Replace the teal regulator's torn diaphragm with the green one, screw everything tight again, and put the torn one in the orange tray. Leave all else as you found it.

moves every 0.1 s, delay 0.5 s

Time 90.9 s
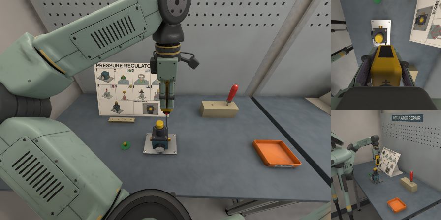C542 R501558330500600501503499600041e429530287

R547503533
R548502533e542502538
R548502533e545508539
R548503533
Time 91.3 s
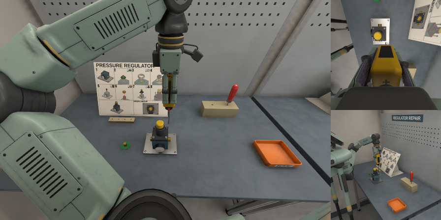C542 R505553332500600500503500600041e433527289

R548503533
R547502532
R547502533
R547503533
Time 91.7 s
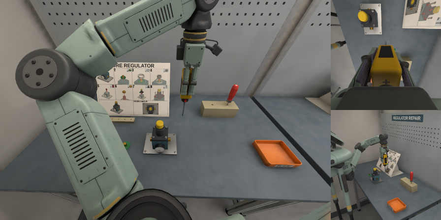C542 R523553345499600499503501600041e450527306

R548503533
R545503531
R535509524
R523515516
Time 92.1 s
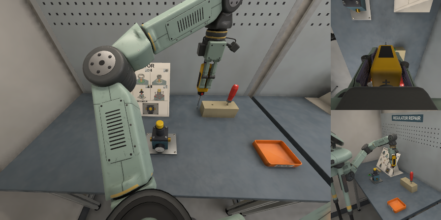C542 R542554359500600499503501600041e471529318

R511518509
R504519503
R500525500
R499531500
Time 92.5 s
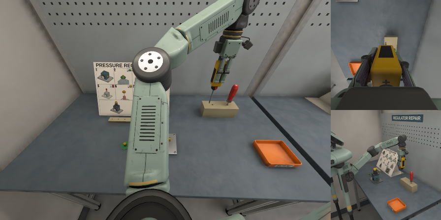C542 R562556372500600499503501600041e496531323

R499534501
R500531500
R500521499
R500509500500500500530
